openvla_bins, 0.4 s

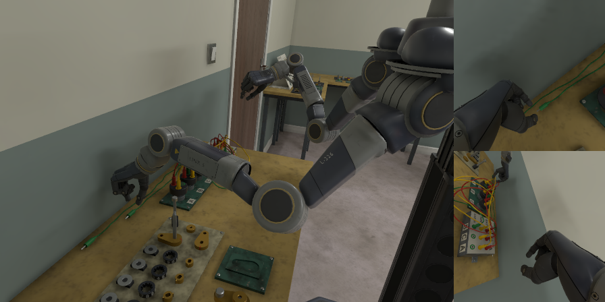R 78 -224 1224, -56 62 55, -75 -9 -66, 8, tips 15 30 124, 15 63 125, 6 44 74, -10 40 66, -22 39 60. L -257 131 815, -11 91 41, 92 25 -31, 9, tips 15 -30 124, 15 -64 126, 6 -44 74, -10 -40 66, -21 -39 60. Base. Camera 1333, 6 -91 -40

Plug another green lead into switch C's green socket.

138 119 142 131 126 131 21 128 128 128 128 128 128 128 128 128 128 128 128 128 128 128 122 134 134 128 120 119 24 128 128 128 128 128 128 128 128 128 128 128 128 128 128 128 128 128 128
